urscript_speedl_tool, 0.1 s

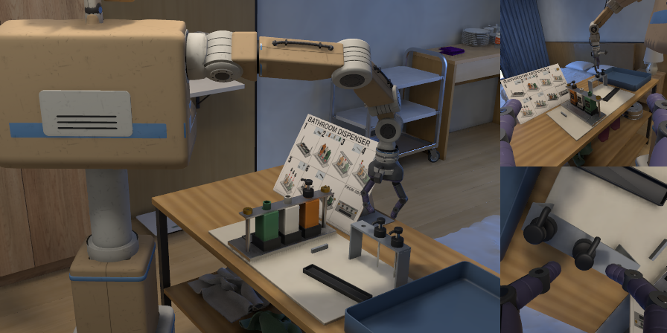R 353 766 1582, 0 100 0, -88 0 48, 46, tips 0 -32 146, 0 31 147. L -488 524 1802, 99 7 -15, -16 7 -99, 126, tips 0 75 146, 0 -74 147. Base. Camera 1784, 0 37 93, 100 0 0

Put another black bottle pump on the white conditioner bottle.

speedl(in_tool([-0.004, -0.002, 0.124, 0.00, 0.00, 0.00]), a=5) # right
rq_move(162) # right
set_thumb([0.000, 0.000, 0.000]) # right
set_index([0.000, 0.000, 0.000]) # right
speedl(in_tool([0.000, 0.000, 0.000, 0.00, 0.00, 0.00]), a=5) # left
rq_move(0) # left
set_thumb([0.000, 0.000, 0.000]) # left
set_index([0.000, 0.000, 0.000]) # left
set_base([0.000, 0.000, 0.00])
